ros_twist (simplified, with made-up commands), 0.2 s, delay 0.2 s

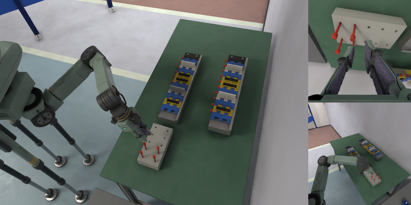R 734 -127 143, 42 -15 -89, 22 97 -6, 22. Base. Camera 874 -586 1035, -9 58 -81, 100 3 -9

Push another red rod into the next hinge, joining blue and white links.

twist: {linear: {x: 0.000, y: -0.006, z: 0.000}, angular: {x: 0.02, y: 0.00, z: -0.01}}
gripper: {position: 0.022}
cmd_vel: {linear: {x: 0.000, y: 0.000}, angular: {z: 0.00}}
